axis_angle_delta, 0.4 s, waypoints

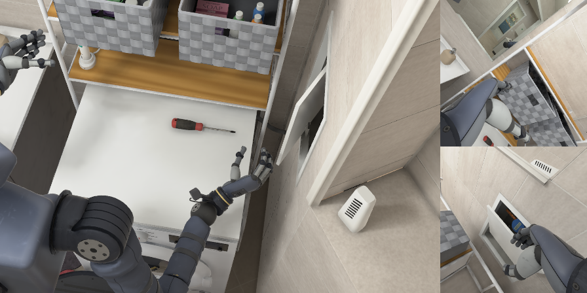R 462 -535 227, 98 -13 17, -19 -88 44, 48, tips 14 15 125, 21 78 125, 4 78 125, -12 78 122, -28 81 109. L 488 -6 510, 55 -83 -3, -81 -55 20, 96, tips 15 12 123, 21 -106 124, 4 -106 125, -13 -107 122, -28 -104 102. Camera -220 -476 1442, 49 3 -87, 15 -99 6

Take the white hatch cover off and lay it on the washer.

right position: -0.3 -5.1 3.8; rotation: 0.59 -0.65 -0.48 27.3; gripper: 4.8; thumb: 0.0 0.0 0.0; index: 0.0 0.0 0.0; ring: 0.0 0.0 0.0; little: 0.0 0.0 0.0
left position: 0.0 0.0 0.0; rotation: 0.65 -0.75 -0.10 0.1
